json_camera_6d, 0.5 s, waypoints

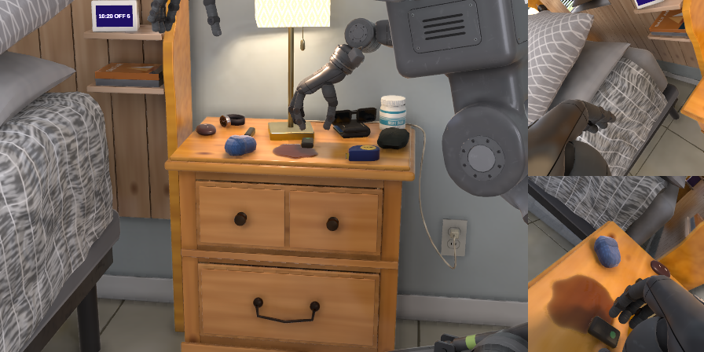R 112 -116 1962, 0 95 31, -100 -2 7, 38, tips 15 20 124, 21 73 125, 4 74 125, -12 74 122, -27 76 109. L -137 -276 1637, 1 95 31, 85 16 -51, 96, tips 15 12 123, 21 -106 124, 4 -106 125, -13 -107 122, -28 -104 102. Camera 549, 0 -95 -31
{"right": {"position": [0.112, -0.116, 1.962], "rotation": [-0.070, 0.310, -0.948, -0.998, -0.018, 0.068], "gripper": 0.038, "thumb": [0.015, 0.020, 0.124], "index": [0.021, 0.073, 0.125], "middle": [0.004, 0.074, 0.125], "ring": [-0.012, 0.074, 0.122], "little": [-0.027, 0.076, 0.109]}, "left": {"position": [-0.137, -0.276, 1.637], "rotation": [0.535, -0.262, 0.804, 0.845, 0.159, -0.510], "gripper": 0.096, "thumb": [0.015, 0.012, 0.123], "index": [0.021, -0.106, 0.124], "middle": [0.004, -0.106, 0.125], "ring": [-0.013, -0.107, 0.122], "little": [-0.028, -0.104, 0.102]}}

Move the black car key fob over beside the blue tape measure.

{"right": {"position": [0.103, -0.107, 1.966], "rotation": [-0.087, 0.309, -0.947, -0.996, -0.022, 0.084], "gripper": 0.038, "thumb": [0.015, 0.020, 0.124], "index": [0.021, 0.073, 0.125], "middle": [0.004, 0.074, 0.125], "ring": [-0.012, 0.074, 0.122], "little": [-0.027, 0.076, 0.110]}, "left": {"position": [-0.137, -0.276, 1.637], "rotation": [0.535, -0.263, 0.803, 0.845, 0.160, -0.510], "gripper": 0.096, "thumb": [0.015, 0.012, 0.123], "index": [0.021, -0.106, 0.124], "middle": [0.004, -0.106, 0.125], "ring": [-0.013, -0.107, 0.122], "little": [-0.028, -0.104, 0.102]}}
